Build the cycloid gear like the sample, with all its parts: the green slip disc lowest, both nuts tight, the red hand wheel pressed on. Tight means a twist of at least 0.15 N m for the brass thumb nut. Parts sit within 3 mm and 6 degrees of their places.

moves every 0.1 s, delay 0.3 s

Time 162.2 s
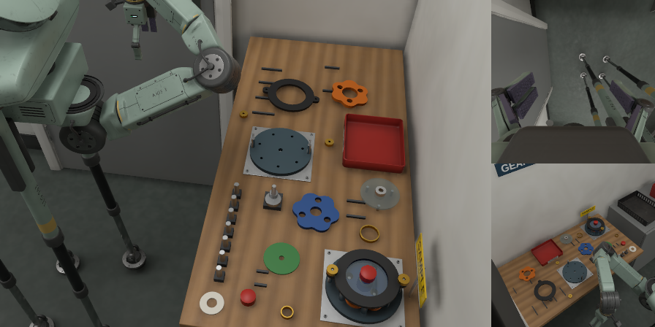C549 R425724561500600500490500400120e481696497

hold
B502503499
B509510498
B517519496
B524527495
B528532493
B531534493
B530533493
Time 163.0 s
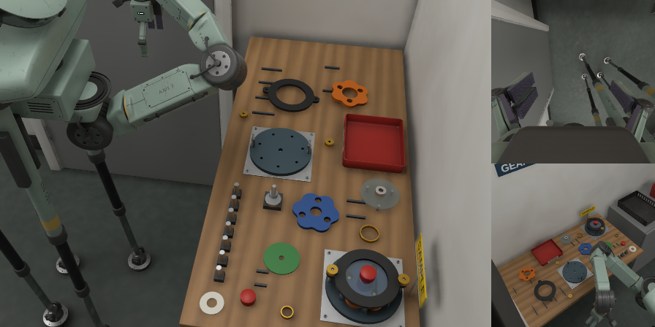C549 R433724567500600500489500401120e488695502

B526529494
B521524495
B514515497
B506506498
hold
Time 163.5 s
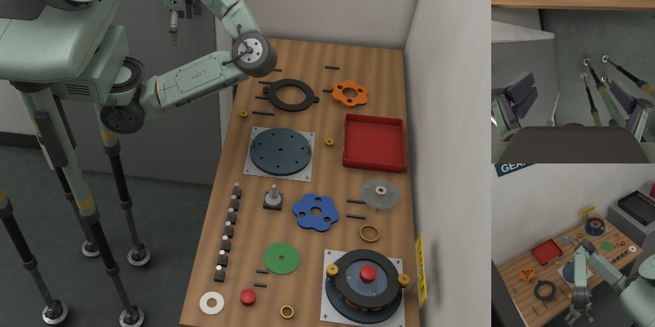C549 R451724579500600500487500401120e502696512

hold
hold
hold
hold
hold
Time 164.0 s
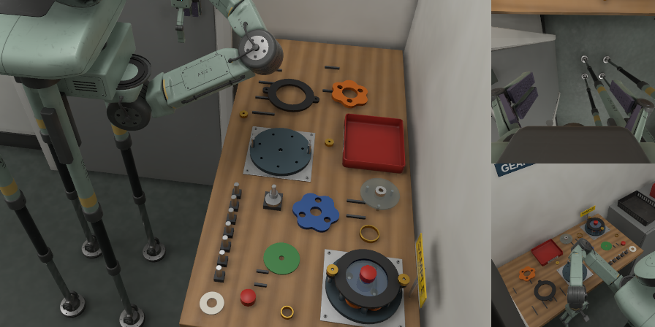C549 R453724580500600500486500401120e506696514

R504500491500502500481
R508500481500504500500
R513500468500506500500e497495455
R517500459500508500500e494496442
R519499452500510500500e490500434
R520500451500510500500e483501432
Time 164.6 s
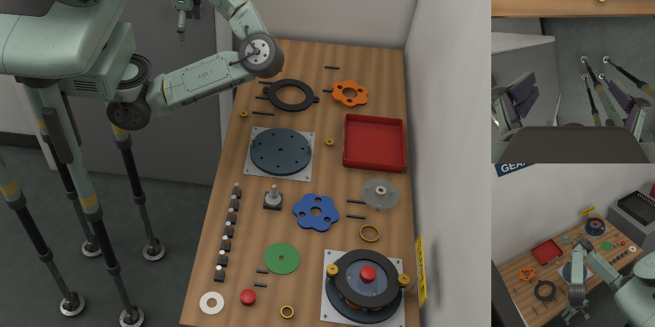C549 R456724575500600500482500402110e506695504

R521500450499511500500e474499429
R520500449499511501500e466500430
R521500449499511501500e461503433
R521500449499510500500e453502437
R520500450499510500500e444498443
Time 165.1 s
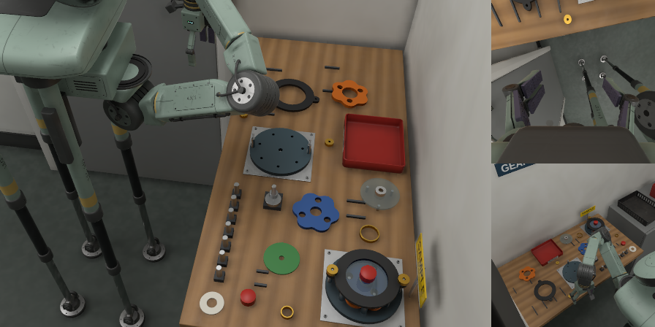C549 R466724551500600501466501406101e500696474

R520499450499510500500e437495449
R521499450499510500500e437495458
R522500450499511500500e441498468
R522500450499511499500e446501475
R521500450499510499500e449499482
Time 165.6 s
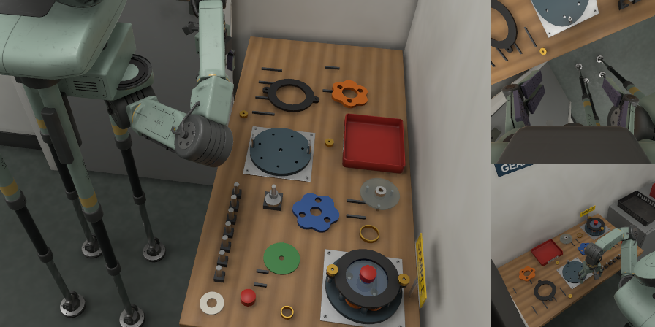C549 R478724524499600501448500415101e472697439

R521499449499510500500e450495487
R521500450499510500500e459496492
R521500450499511499500e465495496
R522500450499511499500e470493499
R521499450499510499500e481498499
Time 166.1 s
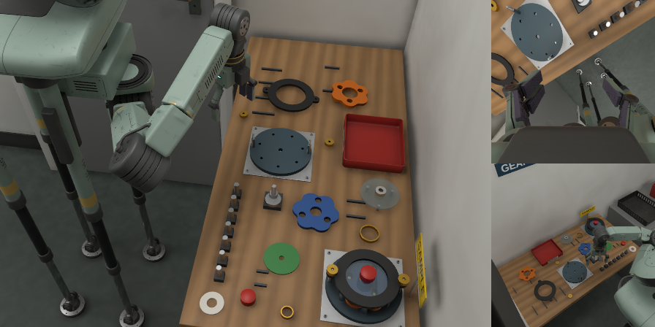C549 R489724496499600501432500427101e443696426

R521500450499510499500e491504498
R522500449499511500500e496506497
R522500449499511500500e499502499
R523500450499510499500e496490504
R522500450499510499500e499488505
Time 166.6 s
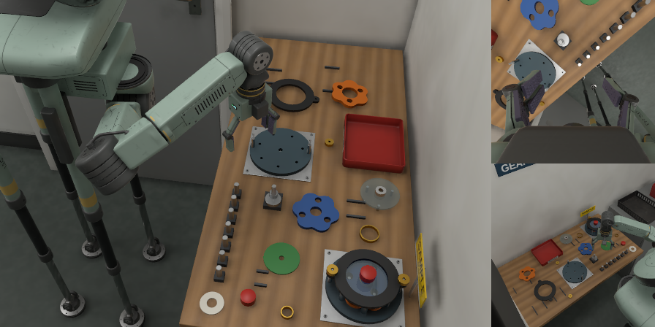C549 R501724469500600501419500442101e429696424

R522500448499511499500e506495503
R522502450499510500500
R520506456499509500500
R517510463499508499500
R512520475499505499500
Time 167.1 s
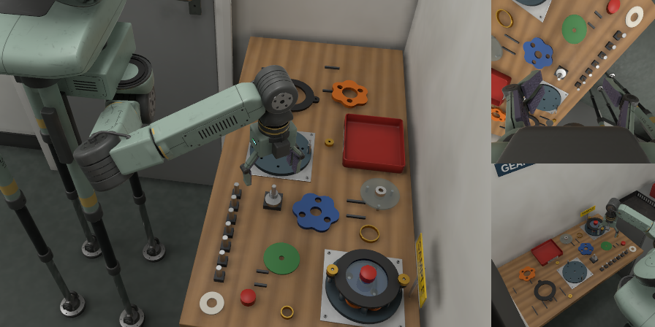C549 R513724441500600501409500459101e429694425

R507528487
R504533495499501500500
R501533499
R500533501
R500533501
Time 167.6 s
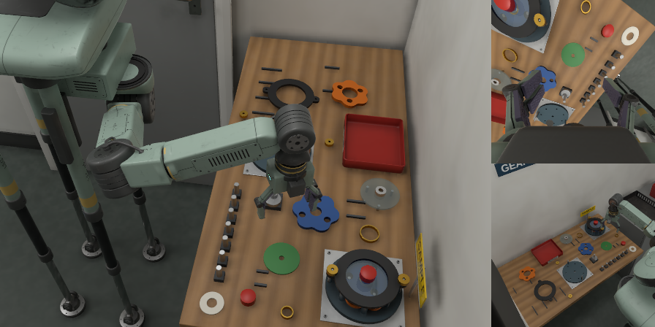C549 R520732424499600501405500470101e434698424

R501533500
R501532500
R500532500
R500533500
R500532500
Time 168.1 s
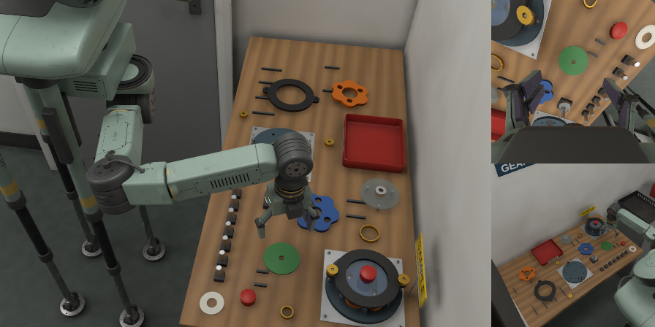C549 R520751424499600500404500470101e432707420

R500529500
R500522500
R499516500
R500508500
hold
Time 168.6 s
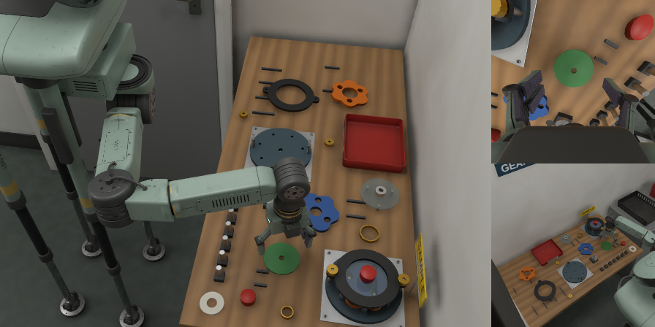C549 R520770424499600500404499471101e431717418

hold
hold
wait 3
R499508500
R499516499499500499500
R499517499
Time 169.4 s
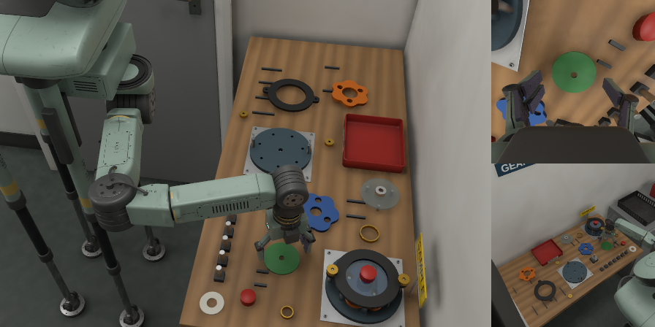C549 R520773424500600500404500470101e430718418

R499513500
R499508500
R500503500
hold
R500500500500500500476
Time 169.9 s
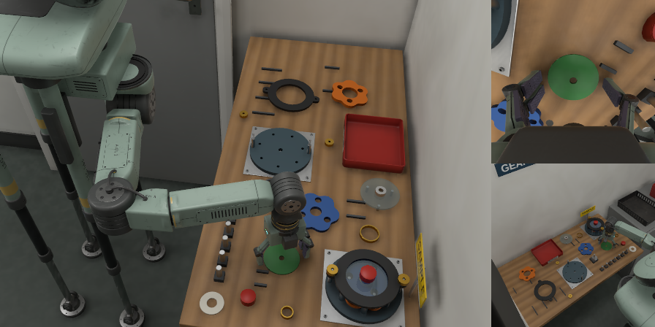C549 R520779424500600499404500470101e429721418

hold
hold
hold
hold
hold
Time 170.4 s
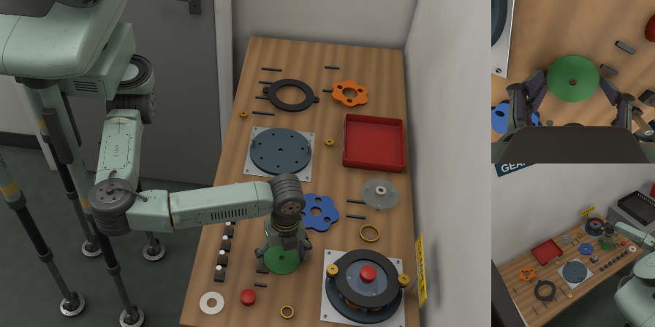C549 R520780424500600499404500470092e429722418

hold
hold
R500499500
R500492500
R500484500
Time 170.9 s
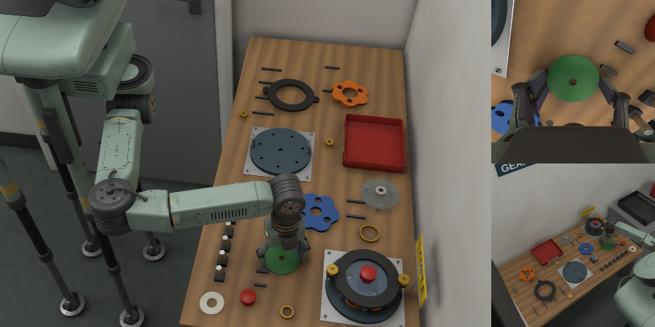C549 R520780424500600499404500470088e429722418

R500482500
R500486500
R500492500
hold
hold
